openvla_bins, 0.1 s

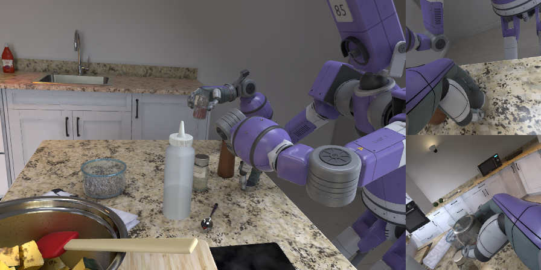R -6 -97 1076, -31 60 -74, -95 -26 19, 39, tips 15 19 124, 23 73 125, 6 74 125, -10 43 56. L 134 144 973, -9 95 31, -62 19 -76, 33, tips 15 -22 124, 24 -70 125, 6 -69 125, -10 -40 59. Camera 1353, 8 -95 -30

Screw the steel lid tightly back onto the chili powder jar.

128 128 128 128 128 128 64 128 128 128 128 128 128 128 128 128 128 128 128 128 121 125 129 128 128 48 128 128 128 128 128 128 128 128 128 128 127 127
